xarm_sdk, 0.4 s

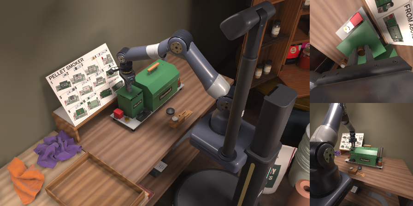R 596 187 216, -1 -1 -100, 97 -25 -1, 22. Base. Camera -446 1014 1278, 53 -53 -66, -71 -70 -1
arm.set_servo_cartesian([595.6, 187.5, 215.6, -179.5, 0.5, 75.7])
arm.set_gripper_position(173)
base.move(0.0, 0.0, 0.0)

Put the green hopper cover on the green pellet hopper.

arm.set_servo_cartesian([599.6, 178.4, 210.6, -179.4, 0.6, 74.8])
arm.set_gripper_position(0)
base.move(0.1, 0.0, 0.0)
